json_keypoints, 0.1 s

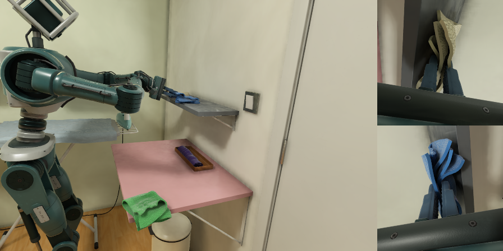R 611 -53 363, 96 0 -27, -27 -1 -96, 8. L 651 118 348, 93 0 -37, 37 0 93, 11. Base. Camera 220 -1094 490, 41 88 -26, 91 -40 7
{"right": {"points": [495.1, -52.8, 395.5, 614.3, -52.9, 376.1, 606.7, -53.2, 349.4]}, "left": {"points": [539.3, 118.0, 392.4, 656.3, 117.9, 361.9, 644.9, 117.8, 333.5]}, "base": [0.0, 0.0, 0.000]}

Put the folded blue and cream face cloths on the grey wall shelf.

{"right": {"points": [487.1, -51.9, 385.8, 605.5, -52.0, 362.4, 597.8, -52.3, 337.7]}, "left": {"points": [539.3, 118.1, 392.8, 656.1, 118.0, 361.3, 645.2, 117.9, 334.4]}}
